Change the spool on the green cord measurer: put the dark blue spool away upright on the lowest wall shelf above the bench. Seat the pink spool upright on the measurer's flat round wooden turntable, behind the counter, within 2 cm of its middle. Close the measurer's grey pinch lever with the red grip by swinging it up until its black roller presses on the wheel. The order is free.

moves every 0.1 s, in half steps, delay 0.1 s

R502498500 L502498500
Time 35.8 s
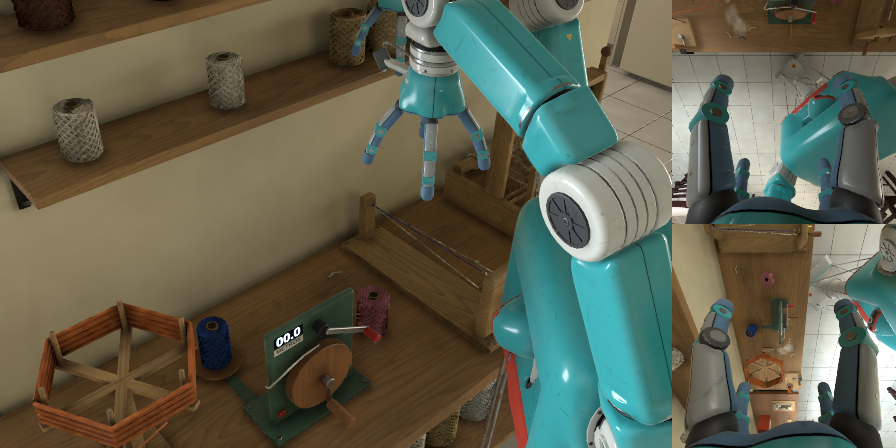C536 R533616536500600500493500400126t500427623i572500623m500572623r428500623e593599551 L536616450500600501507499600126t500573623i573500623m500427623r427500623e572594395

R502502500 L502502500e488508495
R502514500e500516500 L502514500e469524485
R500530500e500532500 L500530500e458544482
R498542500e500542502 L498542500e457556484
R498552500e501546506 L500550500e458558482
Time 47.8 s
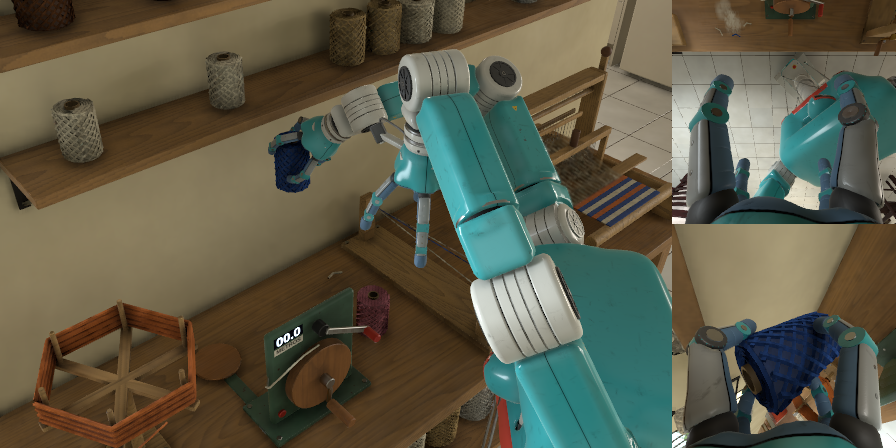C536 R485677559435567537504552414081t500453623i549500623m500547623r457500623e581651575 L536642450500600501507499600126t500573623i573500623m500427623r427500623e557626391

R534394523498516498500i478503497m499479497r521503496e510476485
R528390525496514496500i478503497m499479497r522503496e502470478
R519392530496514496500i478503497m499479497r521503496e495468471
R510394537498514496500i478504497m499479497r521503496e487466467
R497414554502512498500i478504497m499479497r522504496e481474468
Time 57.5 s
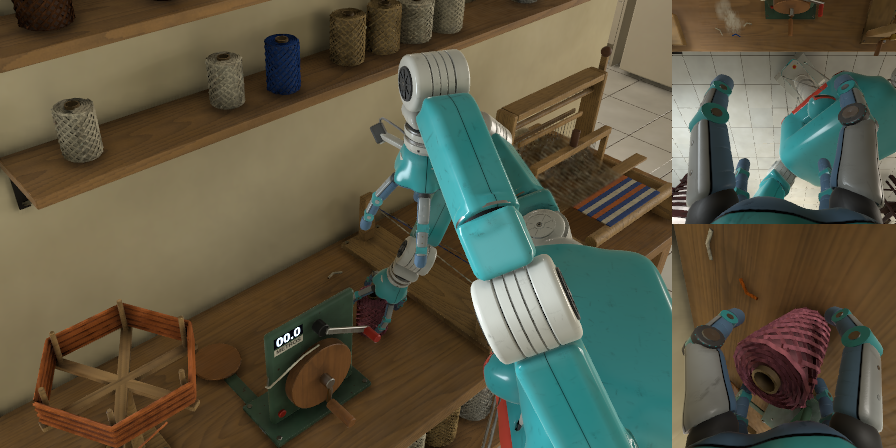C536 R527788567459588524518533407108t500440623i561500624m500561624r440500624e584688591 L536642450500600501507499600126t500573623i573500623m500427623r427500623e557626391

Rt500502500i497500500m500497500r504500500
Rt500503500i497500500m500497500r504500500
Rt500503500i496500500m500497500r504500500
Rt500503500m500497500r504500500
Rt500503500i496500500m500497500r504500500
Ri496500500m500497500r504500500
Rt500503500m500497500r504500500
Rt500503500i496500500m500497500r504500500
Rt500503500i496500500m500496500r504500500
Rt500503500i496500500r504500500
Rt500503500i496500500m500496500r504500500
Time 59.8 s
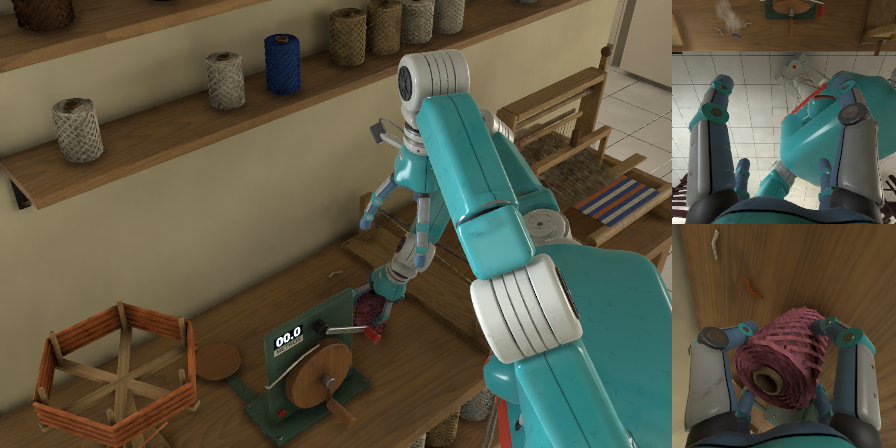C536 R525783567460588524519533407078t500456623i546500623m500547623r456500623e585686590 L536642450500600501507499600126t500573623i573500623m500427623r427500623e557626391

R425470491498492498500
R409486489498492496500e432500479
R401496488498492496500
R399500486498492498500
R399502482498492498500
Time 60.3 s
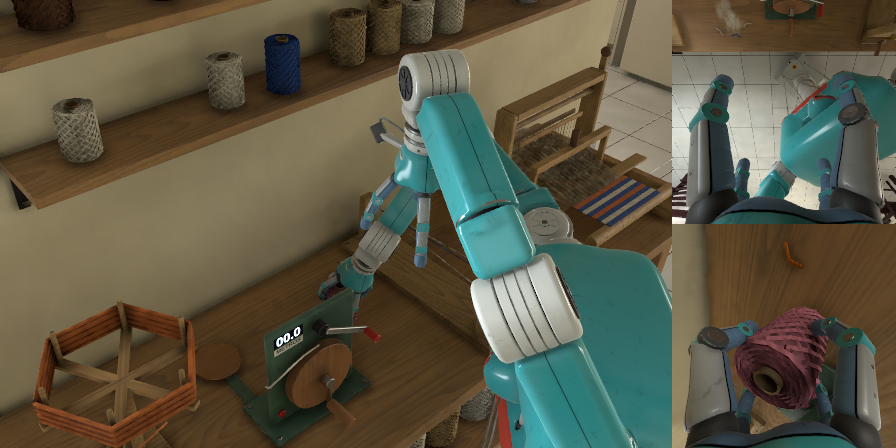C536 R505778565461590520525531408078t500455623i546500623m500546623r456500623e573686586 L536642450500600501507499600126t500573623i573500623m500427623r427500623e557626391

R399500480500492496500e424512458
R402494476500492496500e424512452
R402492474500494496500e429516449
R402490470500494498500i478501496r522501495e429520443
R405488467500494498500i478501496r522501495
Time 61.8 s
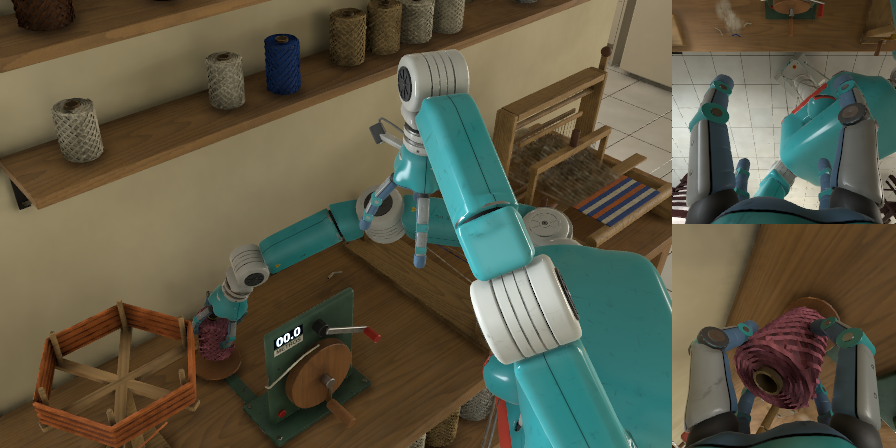C536 R439779537457590510547531417078t500455623i546500623m500546623r456500623e529707543 L536642450500600501507499600126t500573623i573500623m500427623r427500623e558626391

R500508496i478503496r522502496
R502498500500500502500i478503496r522503495
Ri478503496r522503495
Ri478503496r522503495
R502496500i478503496r522503496
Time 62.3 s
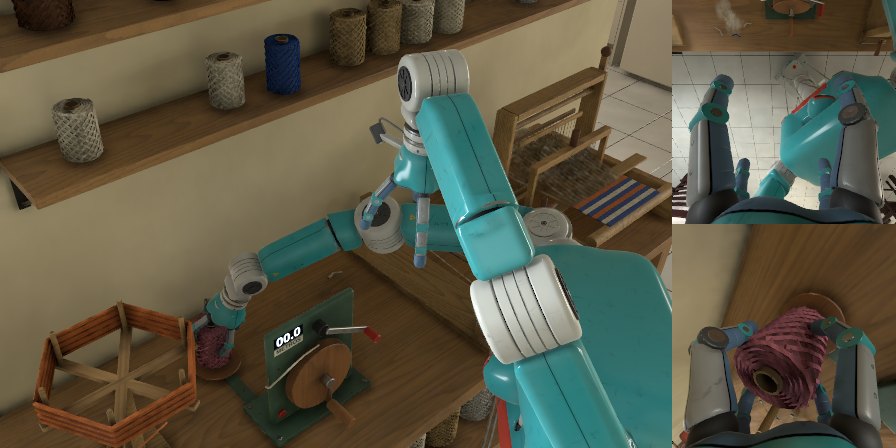C536 R438782536456589510547532418078t500455623i546500623m500546623r456500623e529709541 L536642450500600501507499600126t500573623i573500623m500427623r427500623e558626391

R502500500i478503496r522503496
R502504500i478503496r522503496
R502506498i478503496r522503495
R502506498i478503496r522503495
R502508498i478503496r522503495
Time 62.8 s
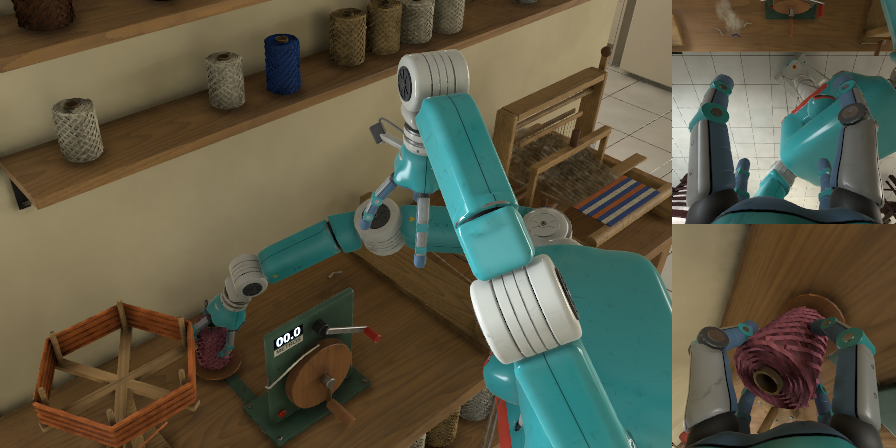C536 R438783536456589510547532417078t500455623i546500623m500546623r456500623e529711540 L536642450500600501507499600126t500573623i573500623m500427623r427500623e558626391

R502508500i478504496r522503496
R502496500i478504496r522504495
Ri478504496r522504495
Ri478504496r522504495
Ri478504496r522504495
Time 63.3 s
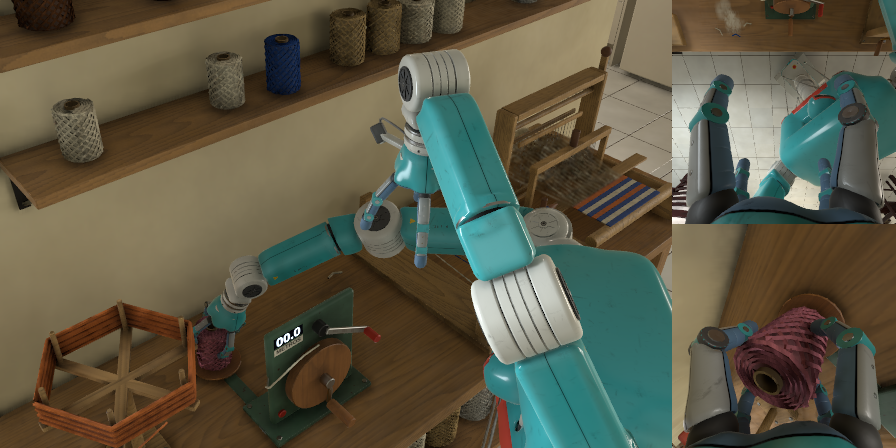C536 R437784536456589510547532418078t500455623i546500623m500546623r456500623e529711539 L536642450500600501507499600126t500573623i573500623m500427623r427500623e558626391

Ri478504496r522504496
Ri478504496r522504496
Rt500508499i481503497m500482497r519503497 L502498500t500497500i497500500m500503500r503500500
Rt500503500i492501499m500492499r508501499 L499512506506496499500t500489500i489500500m500511500r511500500
Rt500499500i501500500m500501500r499500500 L497528514512492497500t500488500i488500500m500512500r512500500
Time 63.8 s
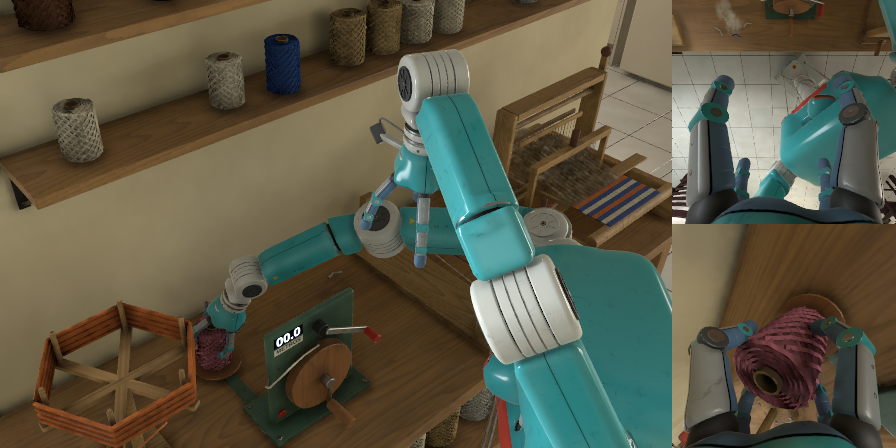C536 R438784536456589510547532418079t500455623i546500623m500547623r456500623e529711540 L536644451500600503506497600124t500569623i568500624m500432624r432500624e557626390

Rt500498500i502500500m500502500r498500500 L492544521518490496500t500490500i489500500m500511500r511500500
R502496498t500497500i503500500m500503500r497500500 L489558527522486496500t500493500i489500500m500511500r511500500
Rt500496500i504500500m500503500r497500500 L487570533527482495500t500494500i489500500m500511500r511500500
R502496500t500490500i510500500m500509500r489500500 L487578535531480493500t500495500i489500500m500511500r511500500
Rt500483500i517500500m500517500r482500500 L485582535533480491500t500495500i489500500m500511500r511500500e468522455
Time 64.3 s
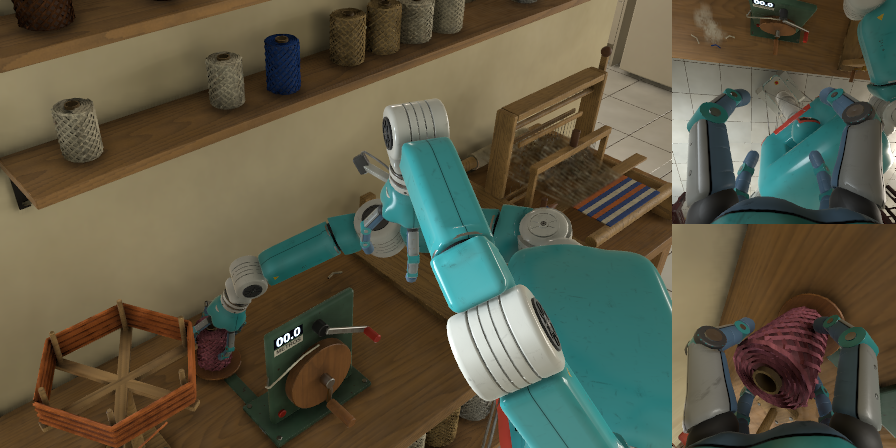C536 R438784536456589510547532418090t500449623i551500623m500552624r450500623e529711540 L532661459503597525490475596092t500555624i551500623m500449623r449500623e549630379

R502494500t500480501i521500500m500521500r478500500 L485582535531482489500t500493500i489500500m500511500r511500500e470524461
R502492500r483500499 L486582537531482489500t500492500i488500500m500512500r512500500e467526469
R502492500m500508499r491500499 L486584537531480489500t500491500i488500500m500512500r512500500
R504486498t500497500r497500500 L487584535531480489500t500491500i488500500m500512500r512500500
R506474499t500498499 L487586533531480487500t500491500i487500500m500513500r513500500
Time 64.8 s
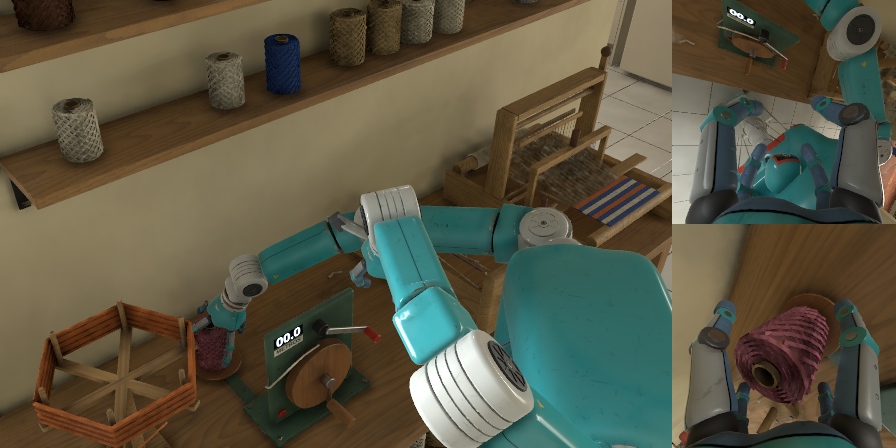C536 R438783536456589510547532418126t500428624i573500623m500573623r427500623e529710541 L528684470506585553470451582065t500543624i535500624m500465624r465500624e540638371

R508454499 L489586533531482487500t500488500i494500500m500506500r506500500
R510436499 L489586533531482487500t500487500i494500500m500506500r506500500
R512422499500500498500 L487588531530482485500i498500499m500502499r502500499
R512414497 L487590529530480485500t500494498i488500496m500512496r512500496
R512414497 L489592529530480485500t500498500i499500500m500501500r501500500
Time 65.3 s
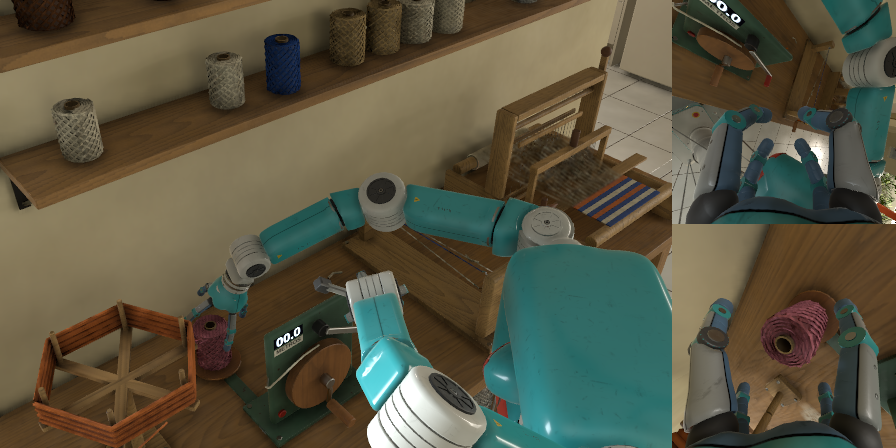C536 R440765536456589510547532418126t500427623i573500623m500573623r427500623e531697548 L523709479505566575449437559039t500528623i524500623m500476623r476500623e530650371

R512422497 L491592529530482485500t500495498i495500498m500505498r505500498
R510434499 L493596529530482485500t500490497i490500496m500510496r510500496
R508444499 L497598534529480487500t500499500i503500501m500497501r497500501
R506456497 L502596538529478489500e470578563
R506466499 L510590543527478491500
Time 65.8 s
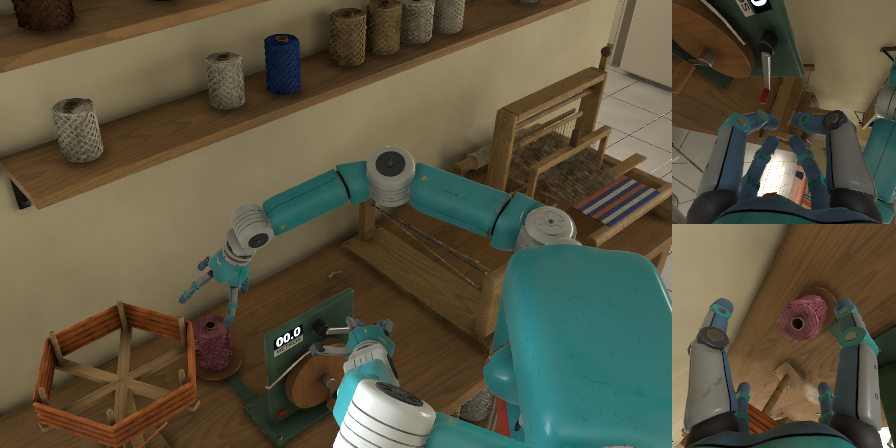C536 R442750535456589510547532418126t500427623i573500623m500573623r427500623e533688551 L521733487499545589433434533028t500522622i519500621m500481621r481500621e522663381

R504480498 L516580544523478494500
L520568542518480498500
R504496500 L522556538514482499500
L523544534512482501500
R502496500 L521530528508486503500e511542549
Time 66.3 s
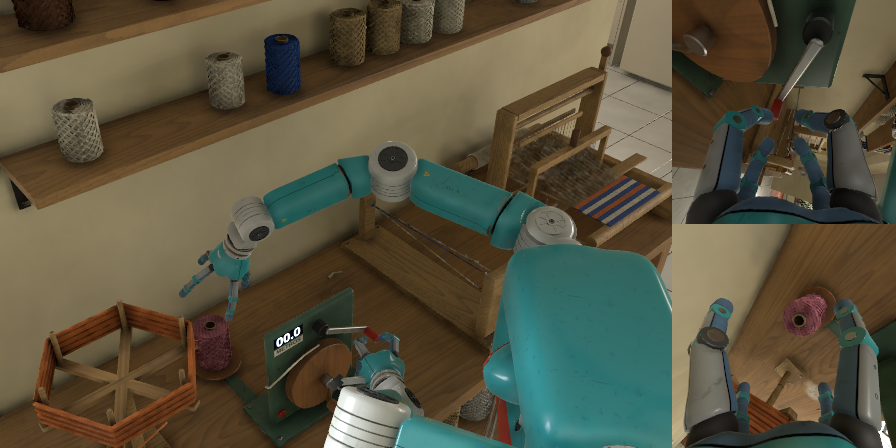C536 R443747535457590510547532418126t500427623i573500623m500573623r427500623e534685552 L525754499482527594426433505037t500525623i525500623m500475623r475500623e519688401

L518520522506490503500e512524539
L511510513e508512523
L506502505e503504508
hold
hold
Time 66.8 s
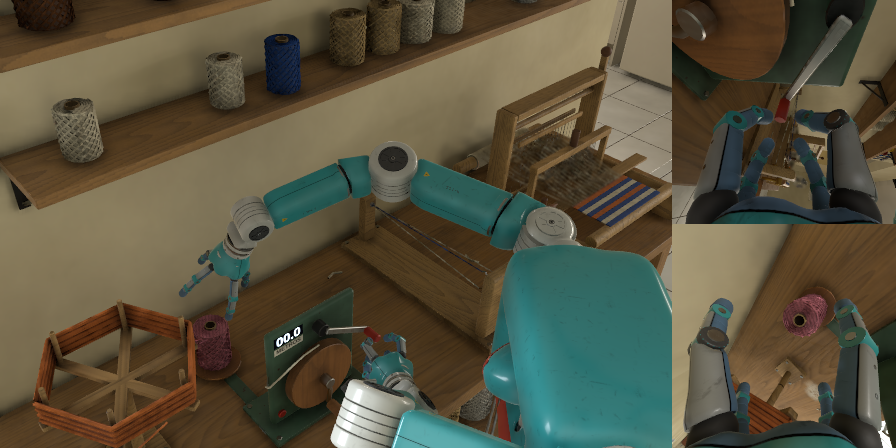C536 R443747535457590510547532418126t500427623i573500623m500573623r427500623e534686552 L528758502477525594427432500037t500525623i525500623m500475623r475500623e521692407

hold
hold
L502496500
L504494500
hold
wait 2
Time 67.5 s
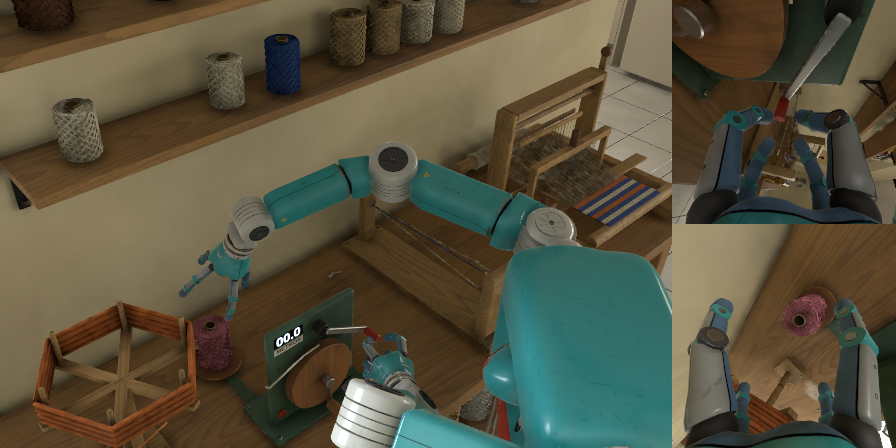C536 R443747535457590510547532418126t500427623i573500623m500573623r427500623e534686552 L528757503477525594427432500037t500525623i525500623m500475623r475500623e521691407

L498504520500498502500
L494510540
L491512547
L492510545e508534519
L495508534e505536511
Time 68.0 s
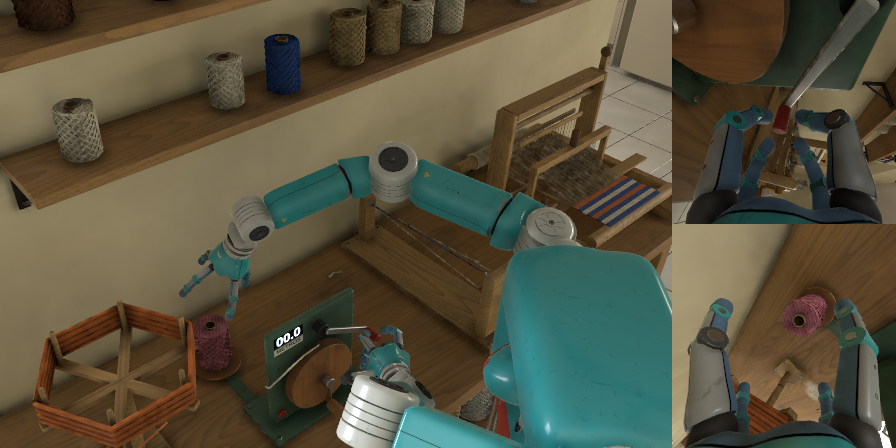C536 R443747535457590510547532418126t500427623i573500623m500573623r427500623e534686552 L526760512476525594427431500037t500525623i525500623m500475623r475500623e523697412

L496504524e503528506
L499500512
hold
hold
hold
L502498500t500497500i496500500m500504500r504500500
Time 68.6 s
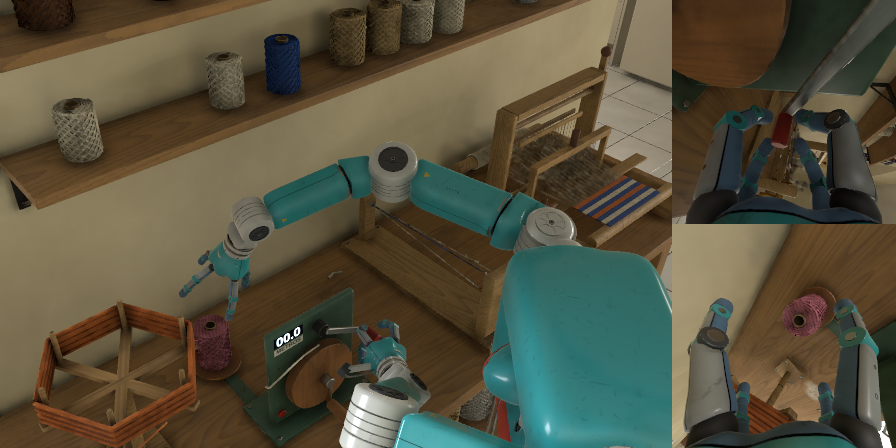C536 R443747535457590510547532418126t500427623i573500623m500573623r427500623e534686552 L525761515476525594427431500037t500525623i525500623m500475623r475500623e523700412

Lt500489500i488500500m500512500r512500500
hold
Lt500497499i494500498m500506498r506500498
Lt500490495i484500491m500517491r516500491
Lt500486492i478500486m500523485r521500486
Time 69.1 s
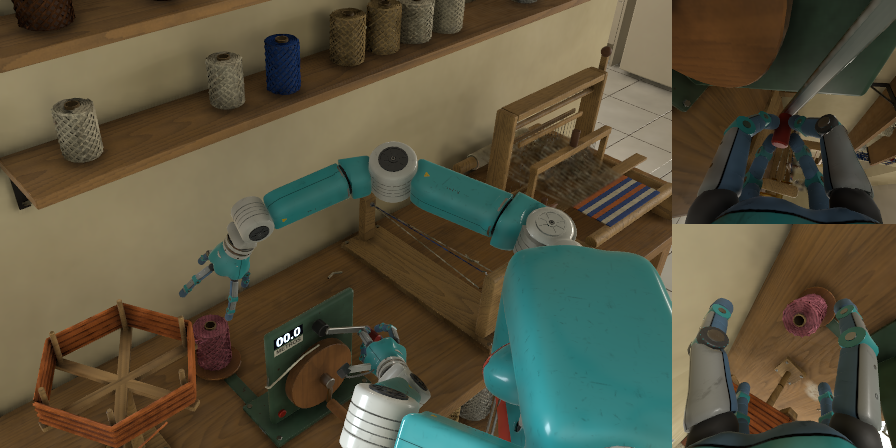C536 R443747535457590510547532418126t500427623i573500623m500573623r427500623e534686552 L525761515476525594427431500018t500515622i515500622m500484623r487500621e523700413

Lt500482489i473500481m500529480r525500482
Li473500481m500529479r525500482
Lt500483488i471500478m500531476r527500479
L502492498t500482488i470500476m500532474r528500477
L504488500i469500476m500533474r529500477
L506482501i469500475m500533473
L508476503e497494494
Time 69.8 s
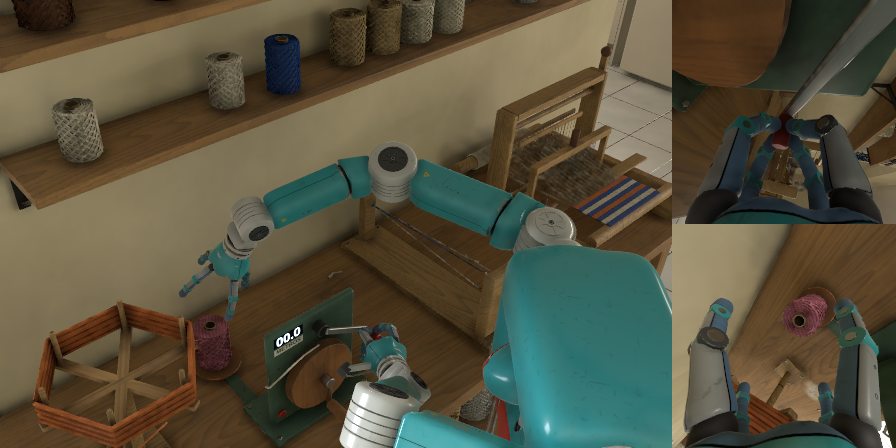C536 R443747535457590510547532418126t500427623i573500623m500573623r427500623e534686552 L525760516476525594427432500014t500512620i514500621m500485622r489500620e523700413

L510468503e495490489
L508464503e497486494
L506466501t500484489i467499473m500534472r527499478
L504466498t500486490i467499474r525499479
L502464496t500487491i467499474r524499480
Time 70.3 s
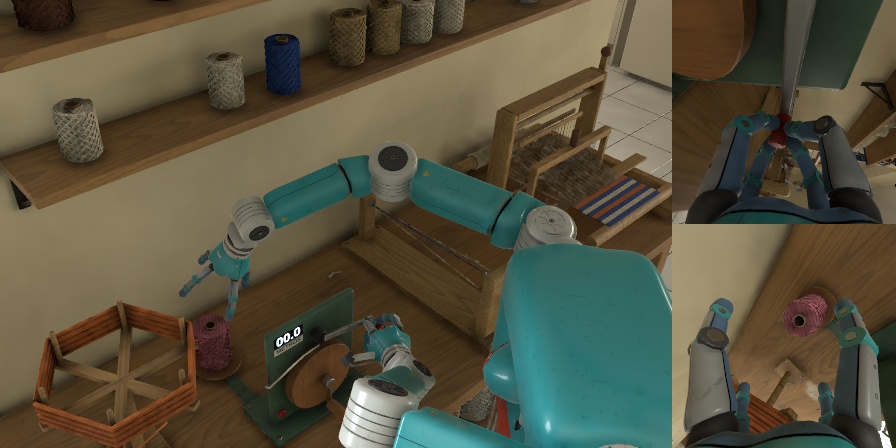C536 R443747535457590510547532418126t500427623i573500623m500573623r427500623e534685552 L527754517476525594427432499011t500509618i516500622m500484623r492500619e523696412

L498466496t500488493i466499475m501534472r523499482
L497474494i465498473m501535471r522498483
L497478494t500488491i464498473m501536470r519498485
Lt500489491i465500474m500535472r521500482
Lt500490492i466500476m500534474r520500483
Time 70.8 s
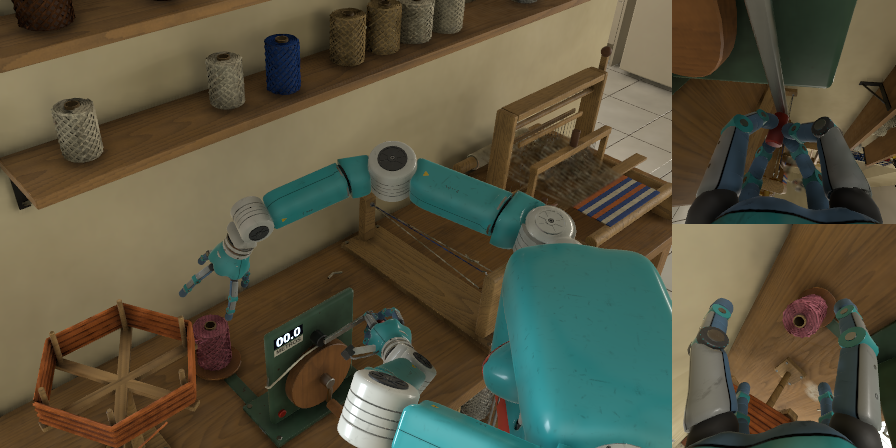C536 R443747535457590510547532418126t500427623i573500623m500573623r427500623e534685552 L527751517477526594426432501010t500506617i518500622m500483624r494500618e523693412

Lt500491494i467500477m500533475r519500485
hold
L496482496t500493496i474500484m500527483r515500489
L496484496t500498499i490500496m500510496r505500497
L496488496t500501500i501500500m500499500r499500500
Lt500502499i502500500m500499499r498500500
L500498498t500503499i503500500m500500498r497500500
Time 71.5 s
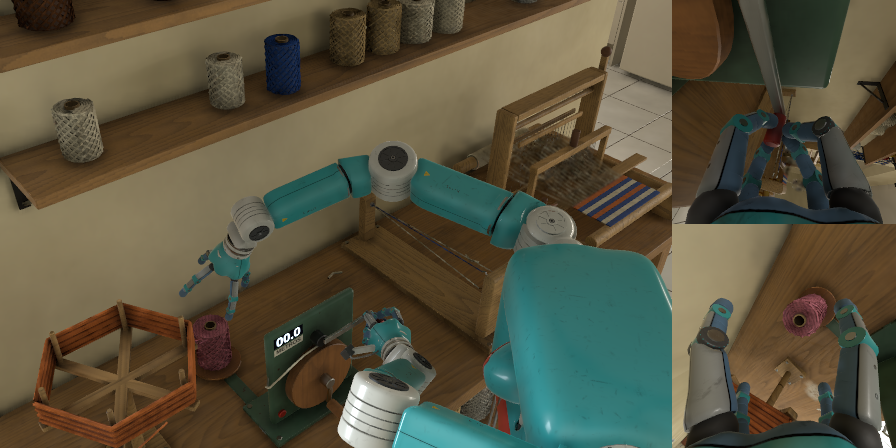C536 R443746535457590510547532418126t500427623i573500623m500573623r427500623e534685552 L526750517476525594427431500018t500508617i519500623m500476626r493500618e523693411

L502504498t500503500i504500500m500500498r496500500
L502504496t500513504i510500500m500494498r485500503
L507500487t500515505i508500500m500493498r483500504
L514496475t500514505m500493498r485500504
L522494464t500509502m500498499r491500502
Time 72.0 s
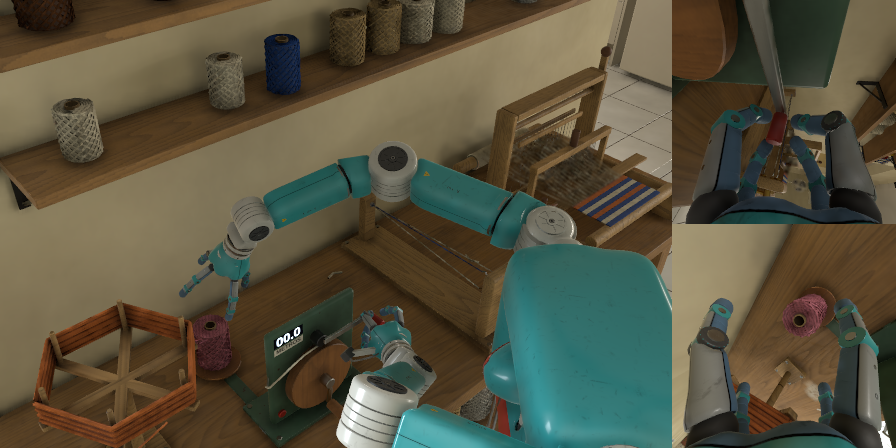C536 R443747535457590510547532418126t500427623i573500623m500573623r427500623e534685552 L528750514476525594427431500039t500523622i528500623m500471623r477500622e522693409

L525490454t500505501r495500501
L527490454m500502501r497500501
L524490458t500501501e494484481
L521492468e495486485
L516494475e497490490
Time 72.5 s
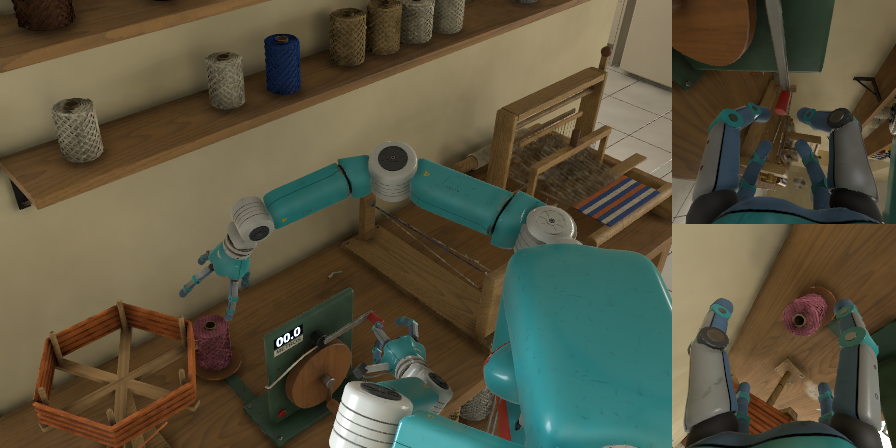C536 R443746535457590510547532418126t500427623i573500623m500573623r427500623e534685552 L533748504476525594427431500044t500528623i529500623m500471623r472500623e520690404

L509496487e499500494
Le498502496
hold
L502496500
hold
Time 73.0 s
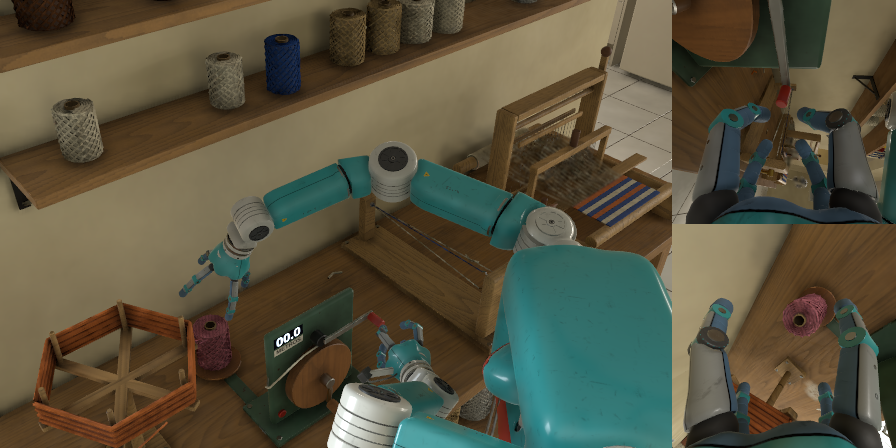C536 R443746535457590510547532418126t500427623i573500623m500573623r427500623e534686552 L535748501476525594427431500044t500528623i529500623m500471623r472500623e519689403

hold
hold
hold
hold
hold
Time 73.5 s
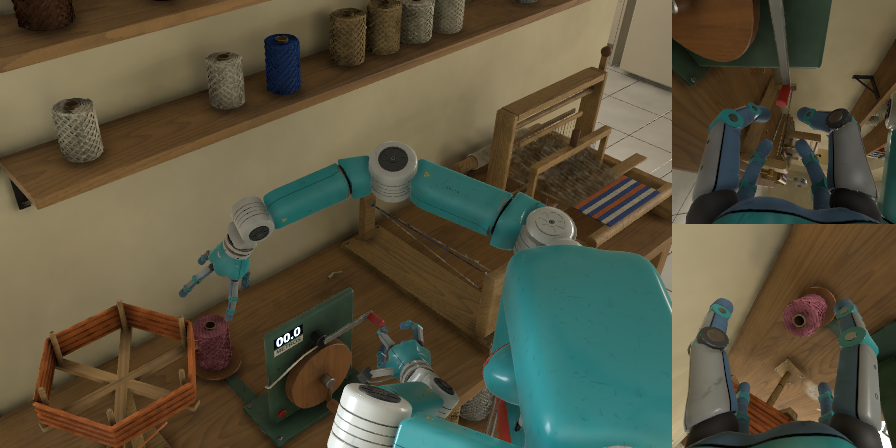C536 R443747535457590510547532418126t500427623i573500623m500573623r427500623e534686552 L535748501476525594427431500044t500528623i529500623m500471623r472500623e519689403

hold
hold
hold
hold
hold
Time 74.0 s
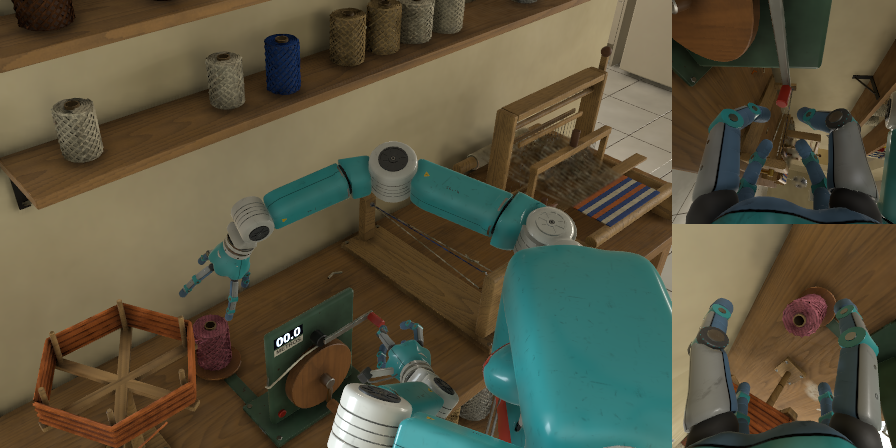C536 R443747535457590510547532418126t500427623i573500623m500573623r427500623e534686552 L535748501476525594427431500044t500528623i529500623m500471623r472500623e519689403

done
